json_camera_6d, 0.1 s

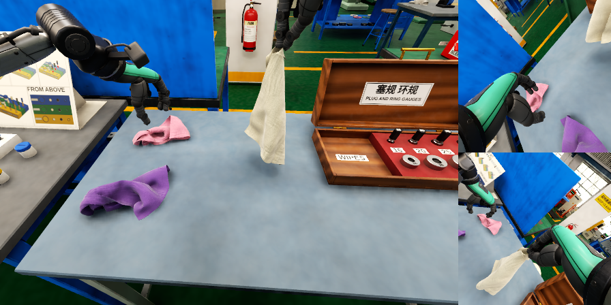R 99 -196 352, -12 54 83, -51 -75 42, 0, tips 16 43 124, 24 49 125, 7 45 124, -10 43 56, -22 41 51. L -182 -99 494, 1 72 70, -36 65 -67, 50, tips 15 -14 124, 24 -79 125, 6 -79 126, -10 -40 66, -22 -39 59. Base. Head 4 36. Camera 444, -1 -72 -70
{"right": {"position": [0.099, -0.196, 0.352], "rotation": [-0.854, 0.371, -0.366, -0.507, -0.753, 0.420], "gripper": 0.000, "thumb": [0.016, 0.043, 0.124], "index": [0.024, 0.049, 0.125], "middle": [0.007, 0.045, 0.124], "ring": [-0.010, 0.043, 0.056], "little": [-0.022, 0.041, 0.051]}, "left": {"position": [-0.182, -0.099, 0.494], "rotation": [0.933, 0.245, -0.265, -0.360, 0.652, -0.667], "gripper": 0.050, "thumb": [0.015, -0.014, 0.124], "index": [0.024, -0.079, 0.125], "middle": [0.006, -0.079, 0.126], "ring": [-0.010, -0.040, 0.066], "little": [-0.022, -0.039, 0.059]}, "base": [0.000, 0.000, 0.000], "head": [0.071, 0.627]}

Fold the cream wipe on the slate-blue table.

{"right": {"position": [0.099, -0.196, 0.352], "rotation": [-0.853, 0.371, -0.366, -0.507, -0.753, 0.420], "gripper": 0.000, "thumb": [0.018, 0.064, 0.115], "index": [0.020, 0.038, 0.120], "middle": [0.005, 0.038, 0.120], "ring": [-0.010, 0.043, 0.056], "little": [-0.021, 0.041, 0.051]}, "left": {"position": [-0.182, -0.099, 0.494], "rotation": [0.933, 0.245, -0.265, -0.360, 0.652, -0.667], "gripper": 0.050, "thumb": [0.015, -0.014, 0.124], "index": [0.024, -0.079, 0.125], "middle": [0.006, -0.079, 0.126], "ring": [-0.010, -0.040, 0.066], "little": [-0.021, -0.039, 0.059]}, "base": [0.000, 0.000, 0.000], "head": [0.070, 0.627]}
